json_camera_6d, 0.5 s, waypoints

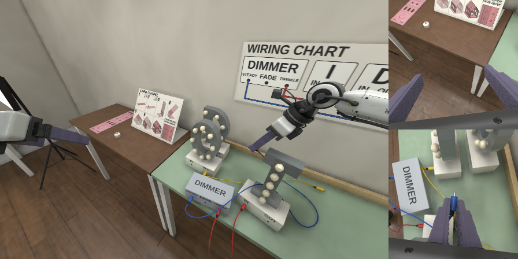R 231 67 524, -35 58 73, 74 -31 60, 12. L -367 32 378, -4 24 97, 100 -3 5, 111. Base. Head 2 34. Camera 587, 0 -83 -56
{"right": {"position": [0.231, 0.067, 0.524], "rotation": [-0.573, -0.751, 0.327, 0.742, -0.306, 0.597], "gripper": 0.012}, "left": {"position": [-0.367, 0.032, 0.378], "rotation": [-0.041, -0.971, 0.236, 0.998, -0.031, 0.045], "gripper": 0.111}, "base": [0.000, 0.000, 0.000], "head": [0.034, 0.595]}

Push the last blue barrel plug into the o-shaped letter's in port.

{"right": {"position": [0.137, 0.063, 0.515], "rotation": [-0.245, -0.858, 0.451, 0.930, -0.076, 0.360], "gripper": 0.000}, "left": {"position": [-0.367, 0.032, 0.378], "rotation": [-0.041, -0.971, 0.236, 0.999, -0.031, 0.045], "gripper": 0.111}, "base": [0.000, 0.000, 0.000], "head": [0.034, 0.595]}
